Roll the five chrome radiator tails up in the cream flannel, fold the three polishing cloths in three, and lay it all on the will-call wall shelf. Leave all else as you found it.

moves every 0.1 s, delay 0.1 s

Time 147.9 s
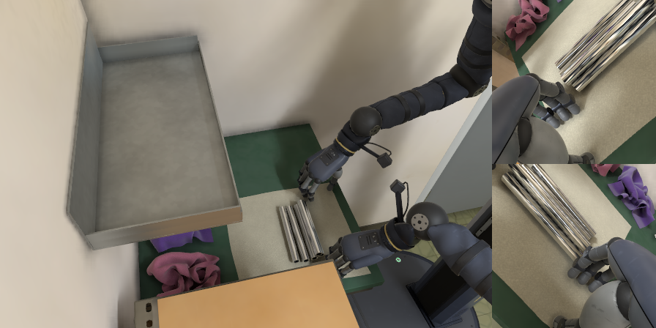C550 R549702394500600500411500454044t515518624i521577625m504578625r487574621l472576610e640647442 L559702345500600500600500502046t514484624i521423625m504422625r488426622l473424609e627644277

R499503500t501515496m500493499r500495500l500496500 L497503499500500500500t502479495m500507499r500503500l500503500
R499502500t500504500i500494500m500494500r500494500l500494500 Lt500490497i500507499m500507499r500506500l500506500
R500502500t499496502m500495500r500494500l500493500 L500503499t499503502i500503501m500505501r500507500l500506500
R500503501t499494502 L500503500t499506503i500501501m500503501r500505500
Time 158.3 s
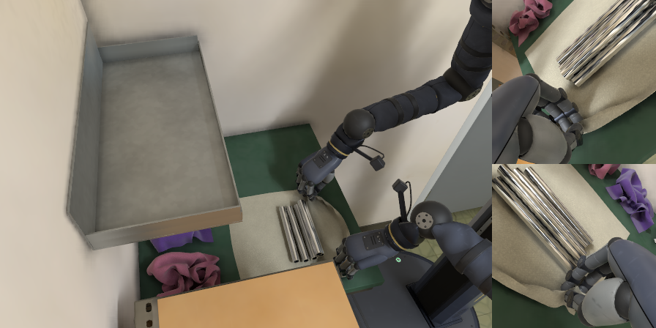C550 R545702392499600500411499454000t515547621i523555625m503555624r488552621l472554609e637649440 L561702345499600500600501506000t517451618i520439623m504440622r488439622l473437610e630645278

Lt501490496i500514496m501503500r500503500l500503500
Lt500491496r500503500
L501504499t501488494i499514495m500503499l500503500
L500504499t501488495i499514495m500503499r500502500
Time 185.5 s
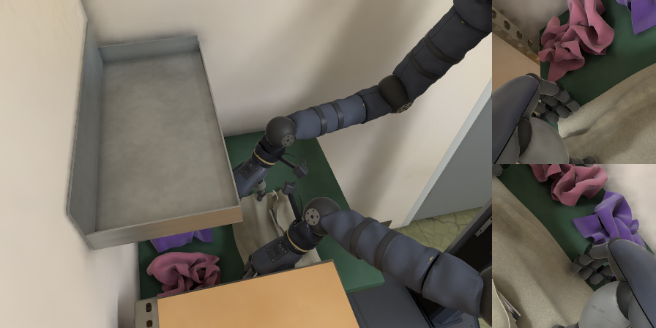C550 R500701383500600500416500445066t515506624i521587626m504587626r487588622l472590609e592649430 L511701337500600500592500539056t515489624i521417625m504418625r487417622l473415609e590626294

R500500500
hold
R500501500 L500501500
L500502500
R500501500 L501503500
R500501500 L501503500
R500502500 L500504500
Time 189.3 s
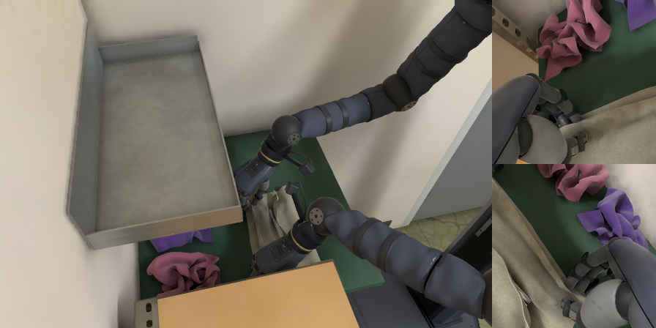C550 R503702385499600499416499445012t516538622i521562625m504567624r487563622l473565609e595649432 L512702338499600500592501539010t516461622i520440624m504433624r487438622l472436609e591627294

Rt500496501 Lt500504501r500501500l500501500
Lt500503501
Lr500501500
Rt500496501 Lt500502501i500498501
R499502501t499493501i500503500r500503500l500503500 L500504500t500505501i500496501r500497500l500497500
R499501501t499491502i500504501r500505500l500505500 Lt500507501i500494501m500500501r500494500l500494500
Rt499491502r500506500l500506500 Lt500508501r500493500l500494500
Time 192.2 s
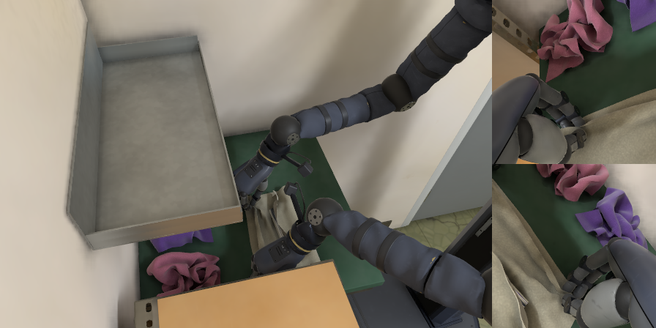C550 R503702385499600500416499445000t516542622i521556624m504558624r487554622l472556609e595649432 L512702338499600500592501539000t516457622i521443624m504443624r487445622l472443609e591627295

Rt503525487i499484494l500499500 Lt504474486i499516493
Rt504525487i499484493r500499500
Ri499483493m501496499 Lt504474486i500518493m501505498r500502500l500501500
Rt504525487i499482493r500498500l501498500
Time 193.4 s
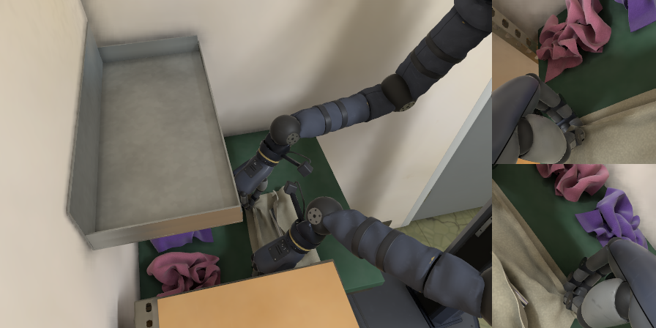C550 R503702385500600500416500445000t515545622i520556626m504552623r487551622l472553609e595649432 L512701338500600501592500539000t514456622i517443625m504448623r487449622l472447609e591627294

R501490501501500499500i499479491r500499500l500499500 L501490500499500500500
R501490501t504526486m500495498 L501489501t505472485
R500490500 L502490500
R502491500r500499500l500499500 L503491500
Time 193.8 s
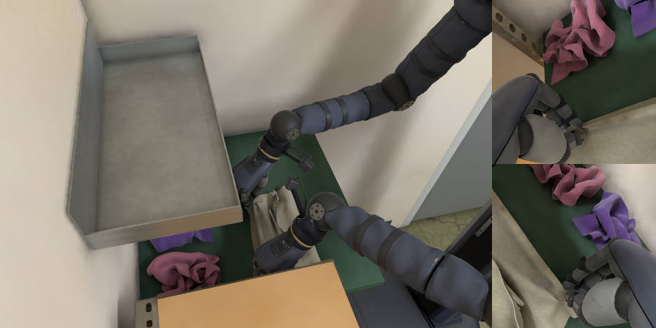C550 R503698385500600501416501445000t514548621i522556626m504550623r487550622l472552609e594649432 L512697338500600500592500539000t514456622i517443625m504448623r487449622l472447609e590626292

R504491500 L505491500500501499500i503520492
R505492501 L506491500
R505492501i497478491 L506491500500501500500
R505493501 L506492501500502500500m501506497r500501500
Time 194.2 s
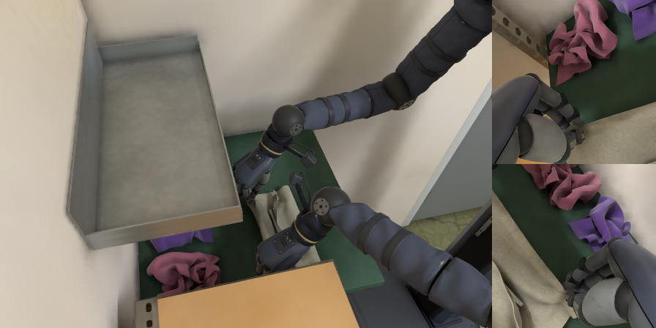C550 R504694385500600501416501445000t514549621i522557626m504550623r487549622l472551609e595649433 L514693338501600500592500538000t516455622i521443626m504447624r487449622l472448609e591625290

R504493500m501495498 L505493501i498520491
R503494500r500499500 L504494500
R503495501t504517490 L503496499
L502498499i500521491
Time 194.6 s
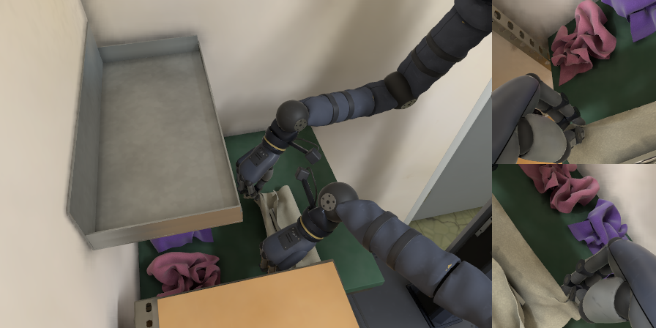C550 R506691385500600501416501445000t515556618i524550625m504552624r487549622l472551609e596649434 L516690339500600500593500537000t515454622i520443626m504447624r487450622l472448609e591625287

L501499499
Rl500499500
Rm501492496
hold
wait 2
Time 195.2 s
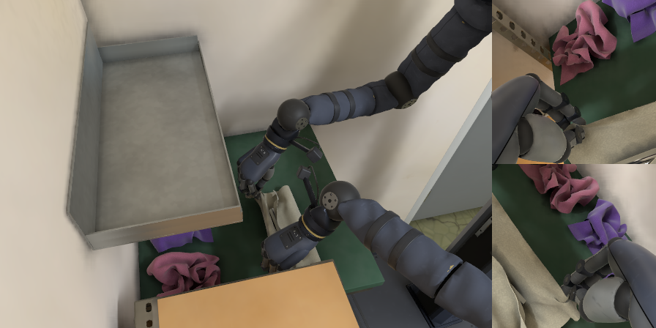C550 R507690385501600501416501445000t515557618i524550625m504553624r487548622l472550609e597649434 L517689339501600500593499537000t516454622i521443626m505447624r487450622l472448609e592625287

hold
L500500499500501500500
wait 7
R501500501 L501500499
R502500501499500501500 L503501500499500501500e499498498
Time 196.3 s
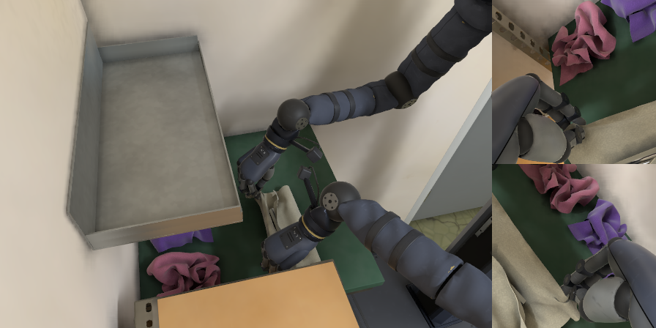C550 R507690385501600501416501445000t515557618i524550625m504553624r487548622l472550609e597649434 L517689339501600500593499536000t516454622i521443626m505447624r487450622l472448609e592625286

R504500501 L504501500499501501500e500499497
R505501502499500501500 L505501500499502501500e503501497
R506501502499500502500 L507502500499502502500e504502496
R507501502499500502500 L508502500499502502500
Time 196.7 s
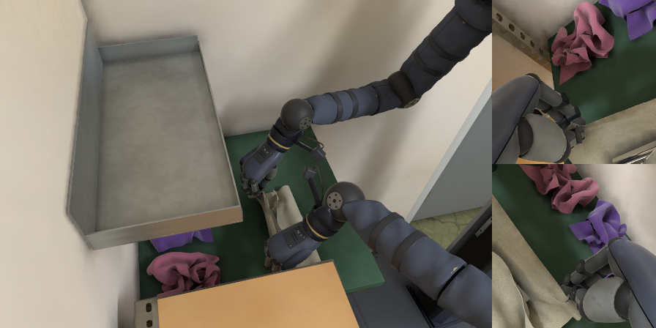C550 R508690386499600499416499445000t515557617i524550625m504553624r487548622l472550609e599650435 L519690339499600499594501534000t516454622i521443626m505447624r487450622l472448609e592625285

R508502502499500502500 L509502501500502502500
R508501503499500502500 L510503501500502502500
R509501503498500502500 L510503501499502503500
R508501503498500503500 L509502500498502503500
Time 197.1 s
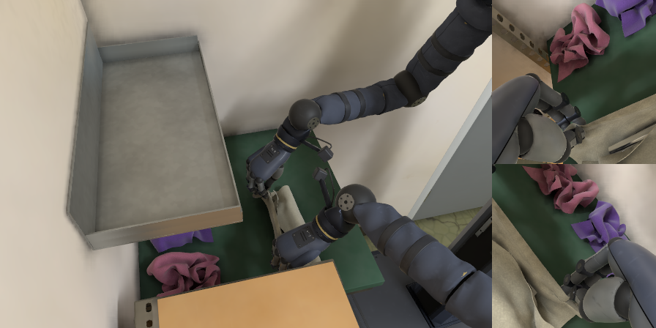C550 R512691386496600497416495446000t515557617i524550625m504553624r487548622l472550609e603650437 L522691340495600499595505531000t516454622i521443626m504447624r487450622l472448609e594626283

R508502503498500503500 L510502501499502503500
R508501503498500503500 L510502501499502503500
R509501503498499503500 L510502500499502503500
R509501503499499503500 L509501500499502503500
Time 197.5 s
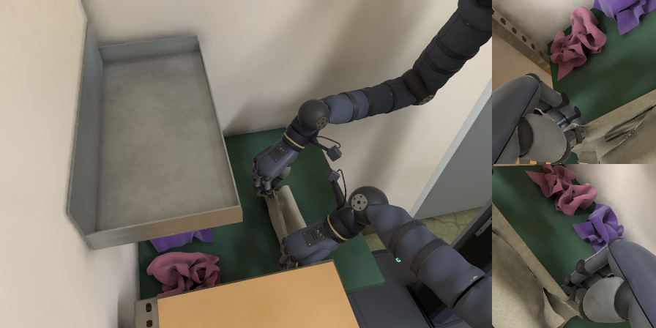C550 R515691387491599494417489446000t515557617i524550625m504553624r487548622l472550609e609651439 L526691340490599497596510528000t516454622i521443626m504447624r487450622l472448609e597628281

R508501504499500503500 L510502500499502503500
R508501504498501503500 L510502501499502503500
R508501503498501502500 L510502500499501503500
R509501503498501502500 L509502500499501503500e503501496
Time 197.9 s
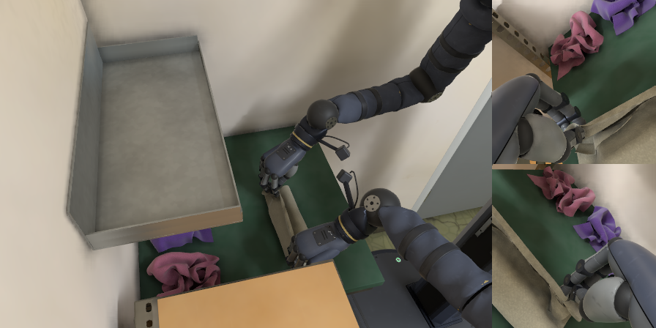C550 R519692388487599492417485446000t515557617i524550625m504553624r487548622l472550609e615650441 L530692341485599497596515525000t516454622i521443626m504447624r487450622l472448609e600629279

R508501503 L509502500499501503500
R507501503499500502500 L508502500499501502500
R506501503499500502500 L507502499499501502500
R505501503499501502500 L507502499
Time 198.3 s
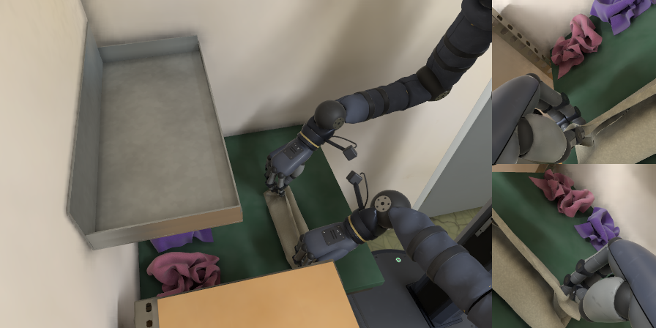C550 R522692389484598490417481447000t515557617i524550625m504553624r487548622l472550609e620650443 L534692342481598496595519523000t516454622i521443626m504447624r487450622l472448609e601630278

R504501502 L506501499499501501500
R503500502500500501500 L504501499
R501500502
hold
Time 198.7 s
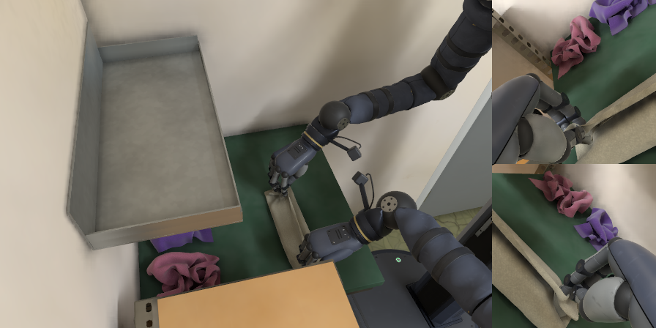C550 R524692389482598489417479448000t515557617i524550625m504553624r487548622l472550609e623650443 L536692342480598496595521521000t516454622i521443626m504447624r487450622l472448609e603631278

hold
hold
R500500501500500500500
hold
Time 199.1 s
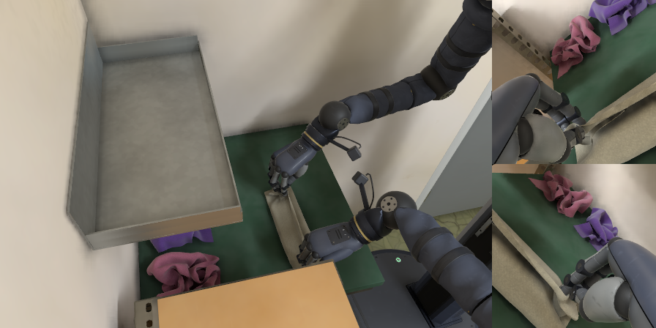C550 R524692389482598489417479448000t515557617i524550625m504553624r487548622l472550609e623650443 L536692342480598496595521521000t516454622i521443626m504447624r487450622l472448609e603631278

hold
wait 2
R500500500 L500500500500500500500
hold
hold
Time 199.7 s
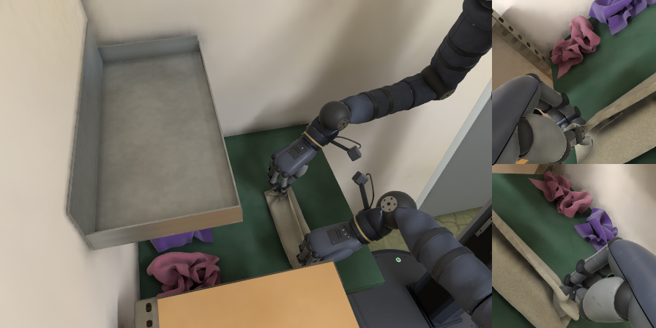C550 R524692389482598489417479448000t515557617i524550625m504553624r487548622l472550609e623650443 L535692342480598496595521521000t516454622i521443626m504447624r487450622l472448609e603631278

hold
R500500500 L500500500
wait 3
R500500501t504513492 L500500498t504474486i499520491
R499500502t503505497i496490495m500496498r500503500l500503500 L500500497500499499500t502483492i499515494m500503498r500497500l500498500
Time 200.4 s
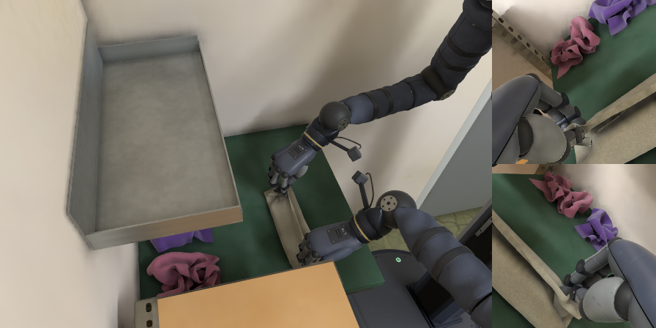C550 R524692389482598489417479448000t515557617i524550625m504553624r487548622l472550609e623650443 L535692342480598496595521521000t516454622i521443626m505447624r487450622l472448609e602631278

R499499502501500499500t501487504i497502499m500504500r500507500l499509500 L499500497t499501499i498503497m500496500r500493500l500494500
R499499501501500498500t501480507i498506501m500505501r500506499l500508500 L498499498500499499500t497511502i496500499m499494501r500493500
R498499500501500498500t502469508i500516501m501511501r500515500l500513500 L498499498500499498500t499521503i498491500m500486502r500491499l500487500
R497498499501500498500i499511501m500505501r500507500l500506500 L497498499500500498500t499516502i499494500m500493501r500494500l500493500
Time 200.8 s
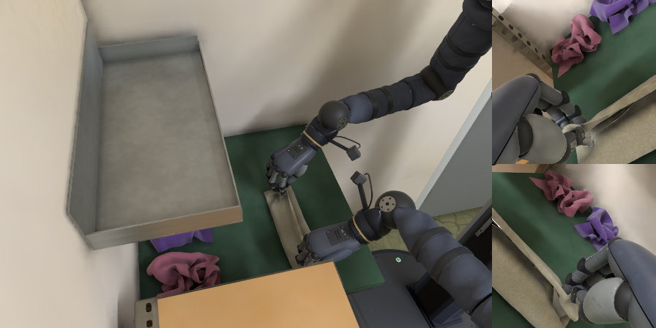C550 R524692389484598490417481448000t513557616i522551624m503555624r488553622l472557609e622650443 L535692341481598496595519523000t516457622i522443625m504443624r487444622l472443609e602631278

R496497498501500498500t503456509i499520501m500512501r500511500l500508500 L495497500500500497500t500515501i499488500m500490500r500491500l501488500
R494496498502500497500t504455510i499518503m500507502r500502500l501503500 L494496500501500497500t500503500i500497500m500499500l501496500
R493495498502500497500t504458504i498522501m501513501r500510500l500510500 L494495499501500497500t500508500i500491500m500491500r500488500l500489500
R493495498501500497500t500498500i499503500m501504500r500505500l500505500 L493495498501500497500t500502500i500497500m500497500r500494500l500496500
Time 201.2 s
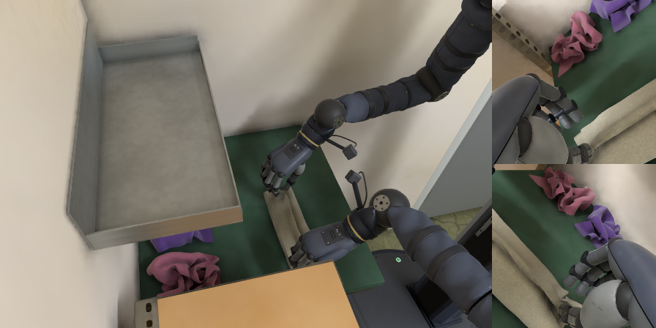C550 R522691389487599492416485447029t516522625i521568625m503564625r487565621l472566609e618650442 L533691341485599496596515523028t515475624i521432625m504432625r487435622l473431609e601630278

R494496498501500497500t498503499i500506500m501511500r500511500l500512500 L493495499501500497500t500510500i500490500m500489500r500489500l500489500
R494496498502500498500t498505499i501504500m500510500r500510500l501510500 L494496499501500497500t500503500i500497500m500497500r500497500l500497500
R495496499502500499500t499494499i501510500m500514500r500513500l501513500 L496497499t500510500i500490500m500490500r500490500l500492500
R497498499501500498500r500509500 L497498499500500498500t500509500i500491500m500492500r500491500l500492500
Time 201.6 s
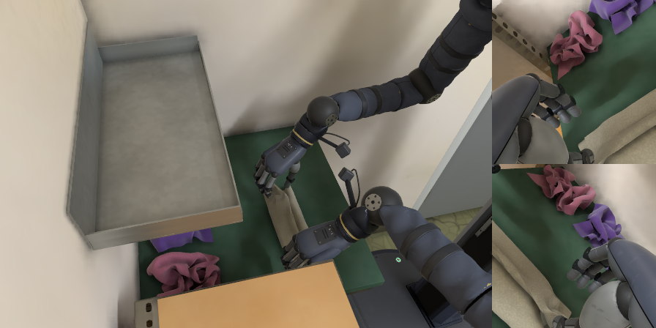C550 R519689388491599494416490447045t515516624i521577625m504575625r487575622l472578610e613651440 L530689340490599497597510523043t515482624i521424625m504424625r487424622l472421610e599628278

hold
Rr500502500l500502500 Li500497500
hold
hold
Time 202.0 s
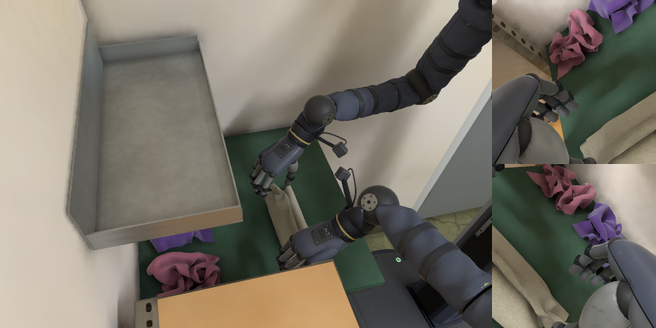C550 R518689388493600495416492447060t515509624i521584625m504584625r487584622l473587609e612651440 L530689340492600497597509523060t515491624i521416625m504416625r487415622l472413610e598627278

R500500500
R499500500501500499500t500501500l500499500 L499500500501500498500t500499500r500501500
R499501500502500498500 L499501500501501497500
R499501500502500497500t500502500i500499500m500499500r500499500 L499501499501501497500t500498500i500501500m500501500l500501500
R499501500502500496500 L499501499501501496500t500499500
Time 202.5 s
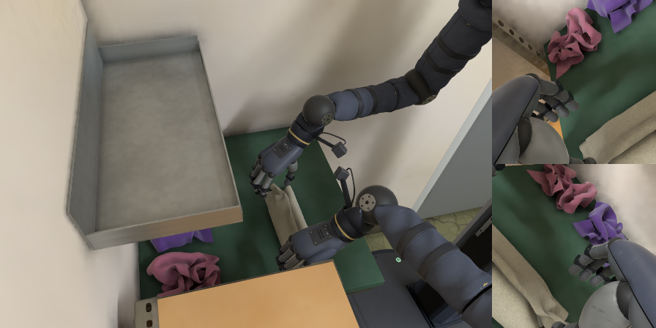C550 R518689388494600497416494447059t515509624i521584625m504584625r487585622l473586610e611651439 L530689340494600498597506523059t515490624i521416625m504416625r487416622l472413610e598627278

R499501500503501495500t500502500m500499500r500498500l500499500 L499501499501501495500r500501500l500502499
R499502500503501495500i500499500m500499500r500499500 L499502499501501494500t500495500i500503500m500502500
R498502500503501495500r500499500l500498500 L498503499502501493500t500499500i500501500m500501500r500502500
R498503500504501494500i500499500m500499500r500499500 L498502499502501493500t500495500i500503500m500502500e494494501
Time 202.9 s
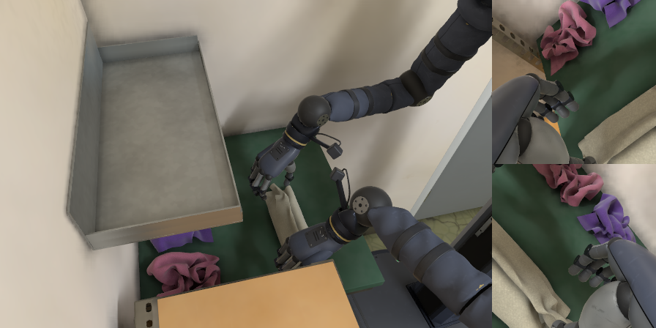C550 R518690388501600501415501447057t515511624i521583625m504583625r487583622l473585610e607651438 L529690340501600500598499521057t515489624i521417625m504417626r487417622l472416609e597626278

R498502500504500494500r500498500 L498502499501501494500t500499500i500501500m500501500l500501500
R499502500503500494500t500505500i500497500m500499500 L498502499501501494500t500501500r500501500
R499502500503501494500t500502500i500498500m500498500l500499500 L499502499502501493500t500501500r500502500
R499503500504501494500t500505500i500497500r500499500 L499502499502501493500i500501500m500501500
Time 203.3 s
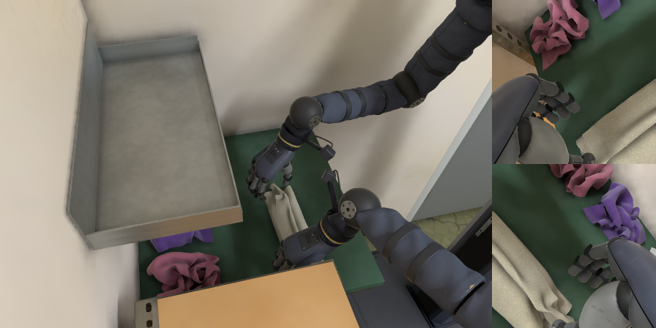C550 R517691389510599506415512448054t515512624i521582625m504582625r487581622l473584610e602650436 L529691339512599502597488520052t515486624i521419625m504419626r487418622l472417609e594624279

R498502500504500495500t500500501i500499500m500498500r500499500l500499500 L498502499501501494500l500501500
R498503500503500495500t500504500i500498500m500499500r500499500 L498502500501501494500t500495500i500503500m500502500
R499503500503501495500t500499500i499500500m500499500 L499504500501501494500t500499500i501500500m500501500
R502507501 L501508500501501496500i501500500
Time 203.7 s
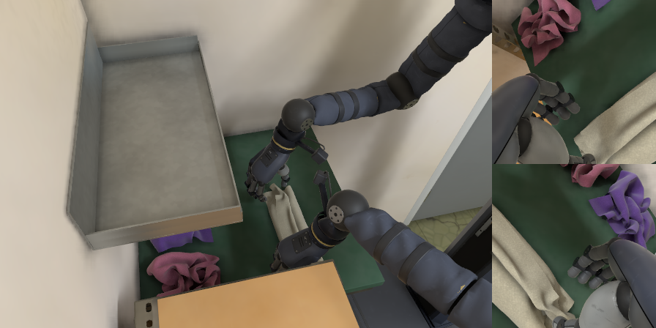C550 R517692389519598511416522450049t515515624i521579625m504580625r487580622l473582610e597649434 L529692339522598504596478518051t515486624i521420625m504420626r487420622l472417609e593623280

R504510501501500499500i500501500 L504509501
R509508502 L509506502500500500500
R512502502 L512502502i499500500
R513499503 L514500503
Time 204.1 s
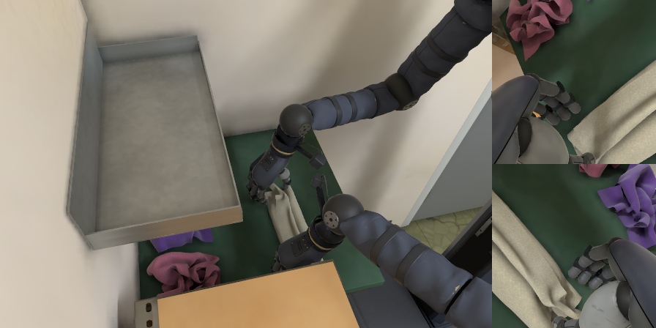C550 R519695389522597513417526451050t515515624i521580625m504580625r487580622l473582610e597650433 L530695340525597505595474517050t515485624i522420625m504420626r487420622l472418609e593624281

R514498504 L514499503e503501494
R512497504 L512497503
R510496502 L510495502
R508495502 L509496502
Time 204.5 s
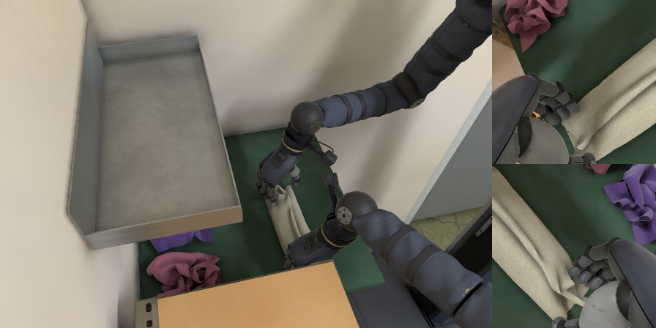C550 R525695391522597513416525451050t515515624i521580625m504580625r487580622l473582610e602651436 L536694341525597504595475517050t515485624i521420625m504420626r487420622l472418609e595625279

R507495502 L507496501
R506496501 L505496501
R504497500 L504497501
R502499501
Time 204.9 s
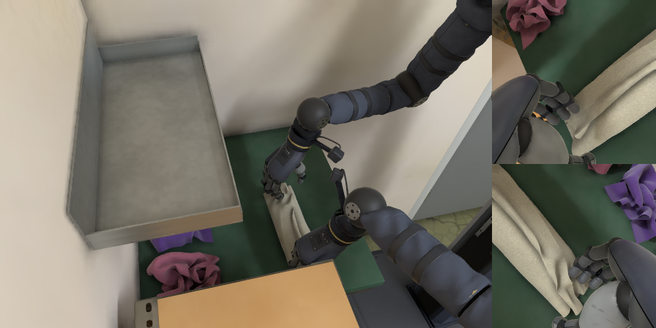C550 R528693391522597513417525451050t515515624i521580625m504580625r487580622l473582610e605651437 L539692342525597505595475517050t515485624i521420625m504420626r487420622l472418609e596625277

hold
R500500500
L500499501
hold
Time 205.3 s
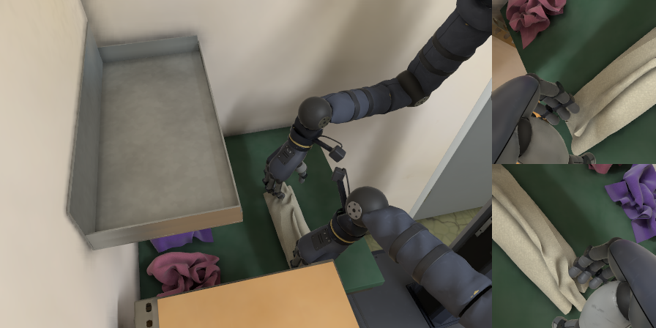C550 R528692392522597513417525451050t515515624i521580625m504580625r487580622l473582610e605651438 L540692342525597505595474517050t515485624i521420625m504420626r487420622l472418609e596625277

R499500500
R498500500500500499500
R497501500
R497502500501500498500
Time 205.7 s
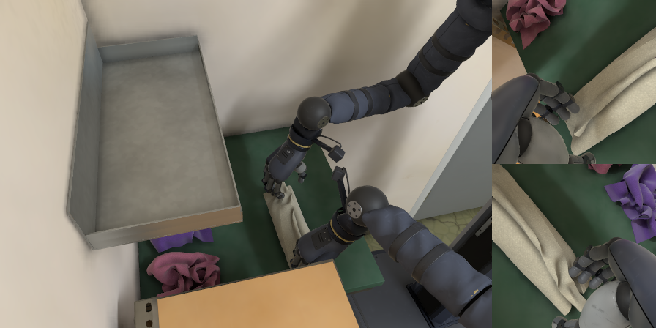C550 R528692392522597513417526451050t515515624i521580625m504580625r487580622l473582610e604651437 L540692342525597505595474517050t515485624i521420625m504420626r487420622l472418609e596625277

R496502500
R495501500501500498500
R496502501502500498500
R497503501502500497500
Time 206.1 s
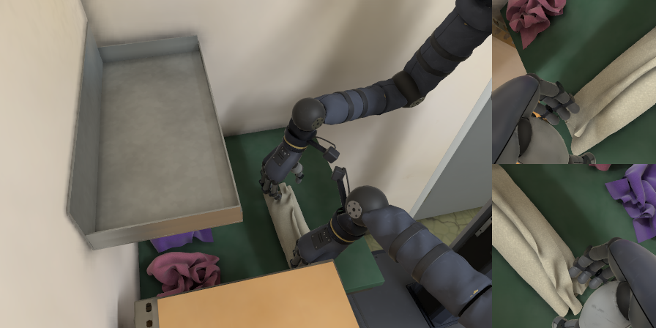C550 R526693392525596514417529452050t515515624i521580625m504580625r487580622l473582610e602650436 L540692342525597505595474517050t515485624i521420625m504420626r487420622l472418609e596625277

R498505500501500497500
R500505500501500498500
R503503501501500499500
R505500501
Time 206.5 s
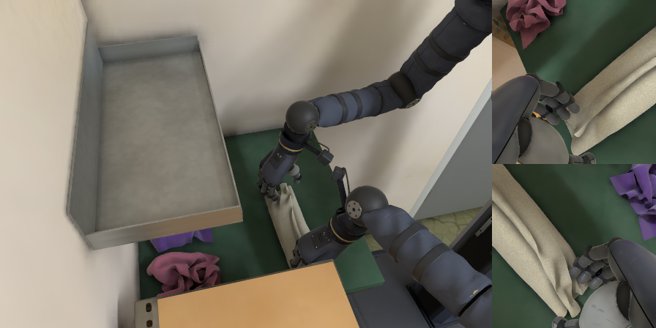C550 R525695392529594517419533452050t515515624i521580625m504580625r487580622l473582610e599650435 L540692342525597505595474517050t515485624i521420625m504420626r487420622l472418609e596625277

R507499501
R507499502
R506499502
R506498502
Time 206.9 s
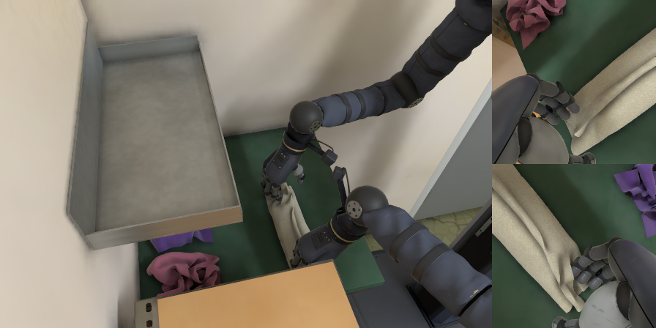C550 R528695393529594517419534452050t515515624i521580625m504580625r487580622l473582610e601650436 L540692342525597505595474517050t515485624i521420625m504420626r487420622l472418609e596625277

R506497501
R505496501
R503494501
R503494501
